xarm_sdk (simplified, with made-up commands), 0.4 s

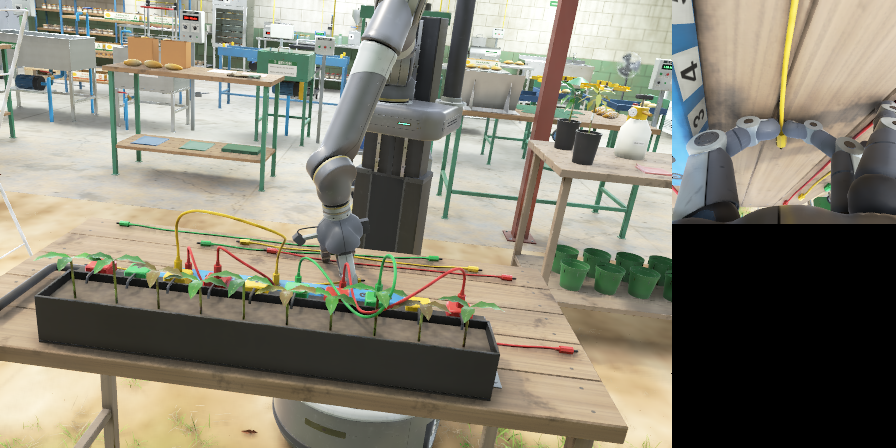R 535 116 3, -19 14 -97, -83 -56 8, 2, tips 0 -17 156, 30 119 162, 0 8 158, -30 119 162. Base. Camera 1640 534 572, -87 -36 -34, -41 91 9
arm.set_servo_cartesian([534.5, 116.3, 3.4, 175.5, 13.0, -56.9])
arm.set_gripper_position(9)
arm.move_thumb(0.0, -17.0, 155.7)
arm.move_index(30.3, 118.9, 161.9)
arm.move_middle(0.0, 8.0, 157.7)
arm.move_ring(-30.3, 119.2, 161.7)
base.move(0.0, 0.0, 0.0)

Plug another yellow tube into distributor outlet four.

arm.set_servo_cartesian([533.2, 115.3, 24.8, 175.4, 12.8, -57.0])
arm.set_gripper_position(0)
arm.move_thumb(0.0, -10.1, 153.8)
arm.move_index(30.3, 107.6, 169.3)
arm.move_middle(0.0, -1.9, 152.8)
arm.move_ring(-30.3, 106.8, 170.7)
